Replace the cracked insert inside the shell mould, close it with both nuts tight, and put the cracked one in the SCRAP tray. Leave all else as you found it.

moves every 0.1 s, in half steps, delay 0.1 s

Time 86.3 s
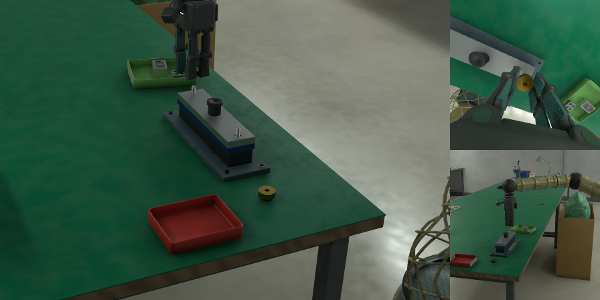C528 R489644609500600500450500587028e545585716

R427496444500592500500
R429522443500598500500
R440540453500600502500
R461564469500602504500
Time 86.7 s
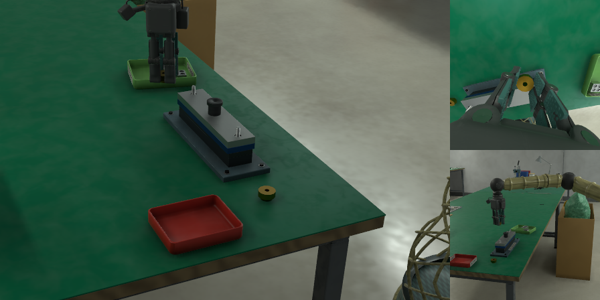C528 R475645598502600501517499598028e542584699

R479588486500600504500
R492598495500594502500
R498594500498584500500
R500572500500558500500
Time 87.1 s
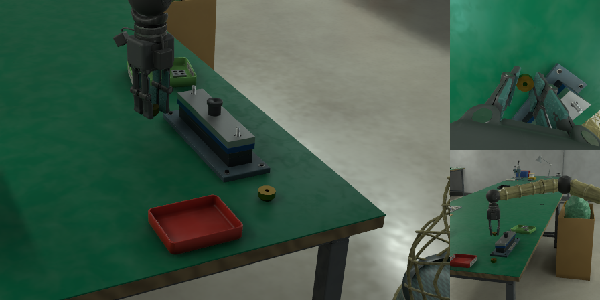C528 R470666595501600500583499556028e539591692

R500546500500532502518
R502522500
hold
R502500500500500500500
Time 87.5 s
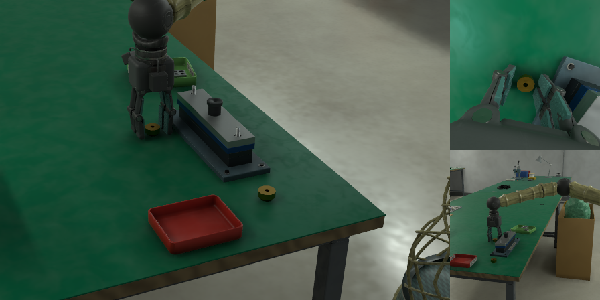C528 R470673596500600500590500544047e539594691

hold
hold
R500498500
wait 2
R500474500500500500506
R500446500500500500515
